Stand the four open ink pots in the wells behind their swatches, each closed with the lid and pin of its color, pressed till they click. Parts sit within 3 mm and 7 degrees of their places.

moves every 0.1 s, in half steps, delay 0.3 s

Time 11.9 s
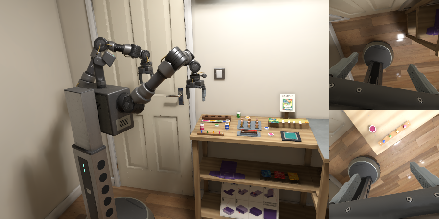C520 R545629655500600500577500436110e516553600 L462614731500600500577500436110e390535720

hold
R500496500 L500496500
R500488500e500490500 L500488500e500490500
R498478501e500478500 L498478501e500476500
R498468501e502466499 L498468501e501464502
R497460499e500460500 L498460501e500458500
R500450500e496454502 L500450500e499456498
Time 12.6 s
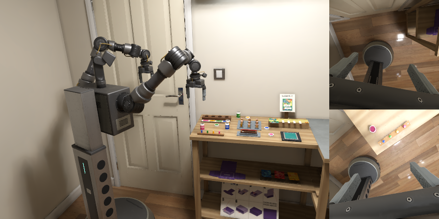C520 R546627655500600500577500436110e516552600 L462612731500600500577500436110e390534720

R500446500e494452502 L500446500e498456496
R500448500e496454502 L499450498e499456498
R500454500e500456500 L498456501e500456500
R500458500e500456500 L500458500e500456500
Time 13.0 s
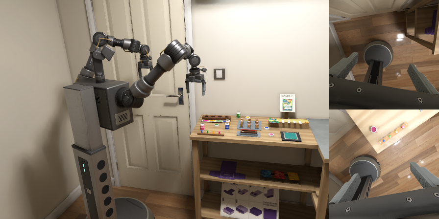C520 R545618655500600500577500436110e515544600 L462603731500600500577500436110e390526719

R500458500e500456500 L500456500e500456500
R500458500e502458499 L500460500e501458502
R500456500e502458499 L500458500e501456502
R498458501e500458500 L498456501e500456500
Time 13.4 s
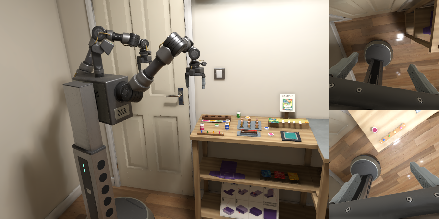C520 R545608655500600500577500436110e515534600 L462593731500600500577500436110e390517719

R498456501e498456501 L498454501e499456498
R500454500e498456501 L500456500e500456500
R500456500e500456500 L500458500e500458500
R500458500e500458500 L500458500e500458500
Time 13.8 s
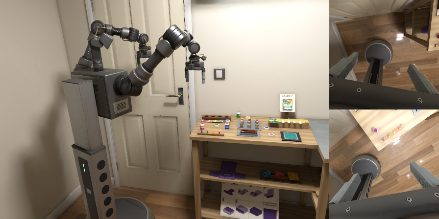C520 R545599655500600500577500436110e515525600 L462584731500600500577500436110e390507719

R500460500e502460499 L500460500e500458500
R500460500e502458499 L500458500e501458502
R500458500e500456500 L500458500e501456502
R498456501e500456500 L498458501e500456500
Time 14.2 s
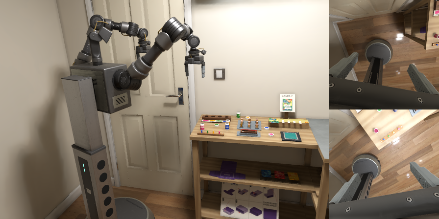C520 R545590655500600500577500436110e515516600 L462575731500600500577500436110e390498719

R498458501e502458499 L498460501e500456500
R499464498e504460498 L497464499e502458504
R499476498e506470498 L499474498e502466506
R500486500 L500486500e501482502
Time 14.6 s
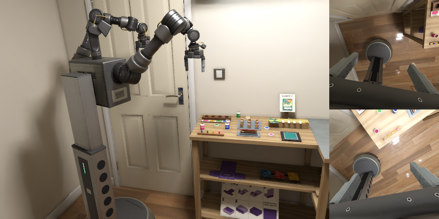C520 R545581655500600500577500436110e515507600 L462566731500600500577500436110e390489719

hold
hold
hold
hold
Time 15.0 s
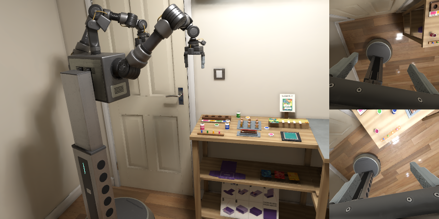C520 R545577655500600500577500436110e516500600 L462562731500600500577500436110e390482720

hold
B500500499
L500498500 B500500495
B500500489
B500500483
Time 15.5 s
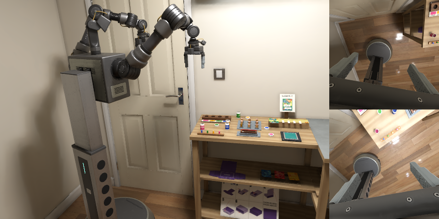C520 R545577655500600500577500436110e516501600 L462562731500600500577500436110e390482720

B500500478
R500500496 B500500473
L501500497 B500500467
B500500462
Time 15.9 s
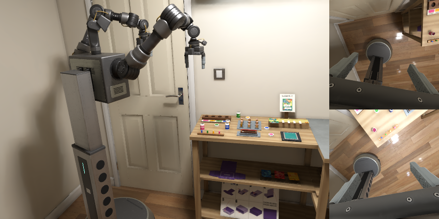C520 R546577650500600500574500433110e514501596 L465562728500600500574500433110e392482720

B500500458
B500500453
L499498498 B500500448
B500500444
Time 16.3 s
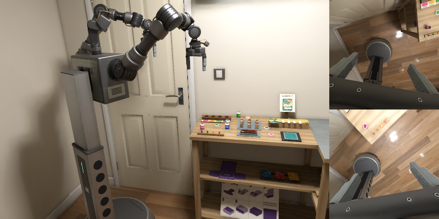C520 R545577633500600500567500426110e509501584 L474562719500600500567500425110e400483719

R498498496 B500500439
B500500435
B500500431
B500500430
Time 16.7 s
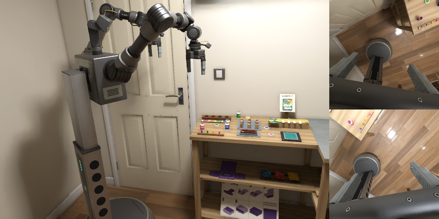C520 R541577607500600500554500416110e498501566 L485562704500600500554500416110e411482716

R498500501 B500500425
B500500424
B500500421
B500500419
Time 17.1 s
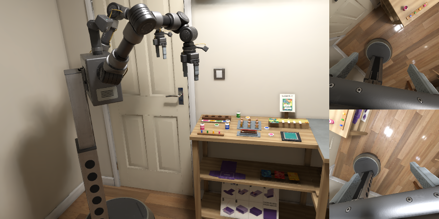C520 R530577575500600500535500406110e479501544 L495562682500600500535500406110e426482709

B500500419
B500500417
R498498501 L498500501 B500500414
B500500415
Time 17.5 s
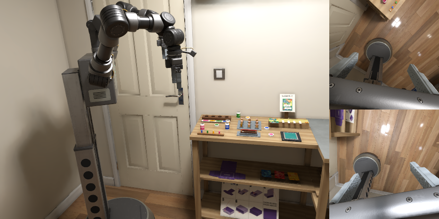C520 R509577543500600500511500401110e453501525 L501562655500600500511500401110e440482698

B500500414
B500500415
B500500416
B500500416
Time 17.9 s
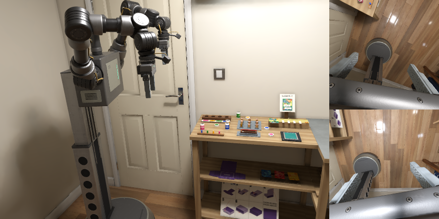C520 R479577515500600500485500401110e420501512 L500562626500600500485500401110e452483683

B500500418
B500500421
B500500421
B500500423
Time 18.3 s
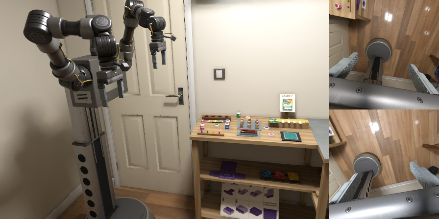C520 R443577496500600500460500408110e385501508 L491562597500600500460500408110e460483665

B500500426
B500500429
B500500434
B500500437
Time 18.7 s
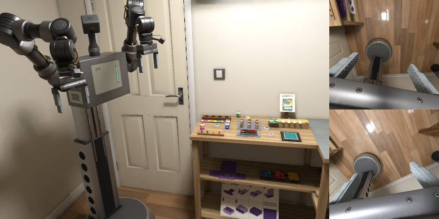C520 R406577487500600500440500420110e353501513 L477562574500600500440500420110e463483647

B500500441
B500500445
R503500501 B500500450
B500500454
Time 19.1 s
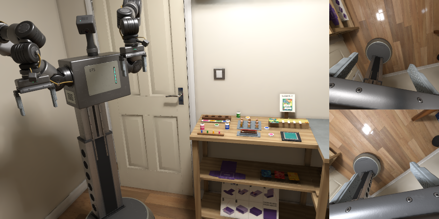C520 R374577486500600500425500434110e326501523 L461562557500600500425500434110e462483632

L503500501 B500500458
B500500464
R503498501 B500500469
B500500474
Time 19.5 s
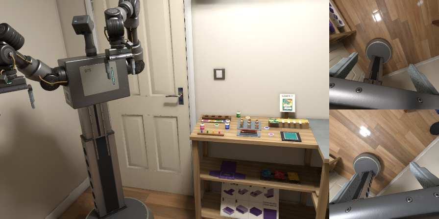C520 R350577490500600500416500446110e308501534 L447562547500600500416500446110e459483620

B500500479
R503500501 L503500501 B500500485
R504500500 B500500491
hold
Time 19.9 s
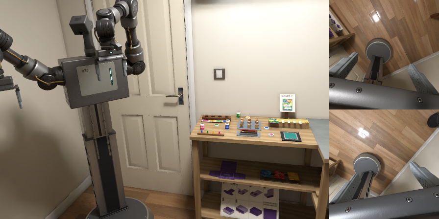C520 R337577494500600500411500454110e298501542 L438562542500600500411500454110e456483613

B503500504
L503498501 B510500512
L504500498 B519500522
R506502493 L508502494 B527501532
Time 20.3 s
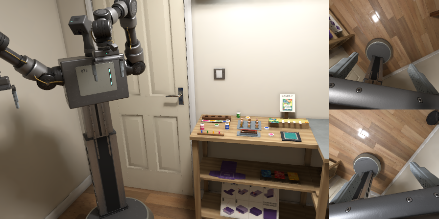C520 R334577495500600500410500456110e295500545 L436562541500600500410500456110e455482611

B533501540
R509502492 B540502547
B546502554
R505498502 B552503562
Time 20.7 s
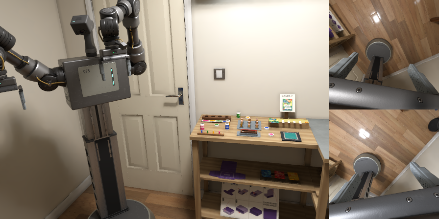C520 R349576484500600500414500449110e304500533 L448561538500600500414500449110e460482609

R507500501 B556503566
B562504572
B565504575
L511504500 B566505577
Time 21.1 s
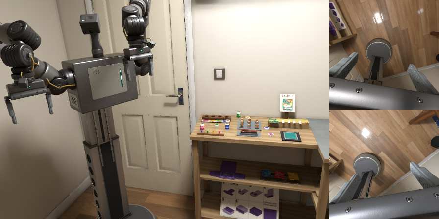C520 R388577462500600500424500435110e333500504 L476561532500600500424500435110e475482604

R505498502 L506502504 B567505579
B568505579
B568505578
B567505578
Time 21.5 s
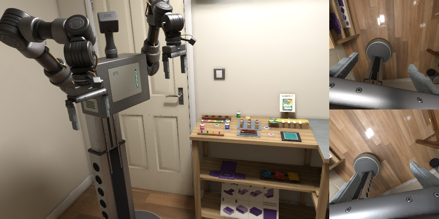C520 R447577442500600500441500419110e383500472 L517562531500600501441500419110e497482602

B565505576
B561505571
B558504566
B552504559
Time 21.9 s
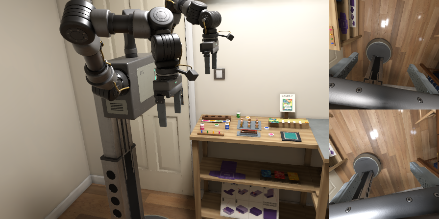C520 R510577438500600500463500407110e441500451 L556562541500600500462500407110e521482605

B547503555
R493496503 B540503546
L492496501 B535502539
B527502530
